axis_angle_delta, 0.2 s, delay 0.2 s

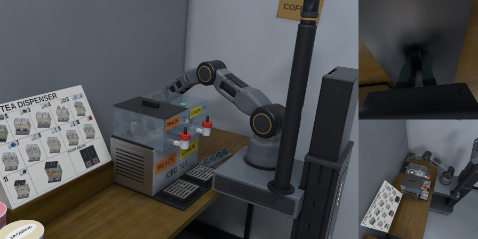R 620 -109 32, 0 0 -100, 0 -100 0, 16. Base. Camera -343 1323 733, 49 -81 -33, -85 -53 6

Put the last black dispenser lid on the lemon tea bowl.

position: -0.1 0.0 9.3; rotation: 0.12 -0.99 0.06 0.1; gripper: 0.0
base: 0.0 0.0 0.0
